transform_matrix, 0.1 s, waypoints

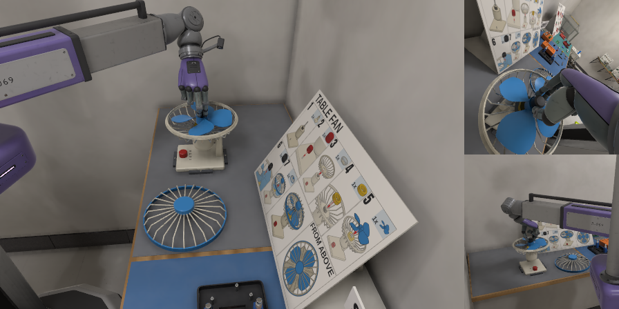R 437 483 176, 0 0 -100, 43 -90 0, 21, tips 14 29 122, 24 65 123, 6 64 122, -7 29 64, -16 31 56. Camera 718 -220 596, -21 77 -61, 96 27 1
matrix: 0.902 0.433 0.001 0.437 0.433 -0.902 -0.005 0.483 -0.002 0.005 -1.000 0.176; gripper: 0.021; thumb: 0.014 0.029 0.122; index: 0.024 0.065 0.123; middle: 0.006 0.064 0.122; ring: -0.007 0.029 0.064; little: -0.016 0.031 0.056

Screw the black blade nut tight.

matrix: 0.588 0.809 -0.002 0.437 0.809 -0.588 -0.003 0.483 -0.003 0.000 -1.000 0.176; gripper: 0.023; thumb: 0.014 0.027 0.122; index: 0.025 0.065 0.123; middle: 0.005 0.066 0.123
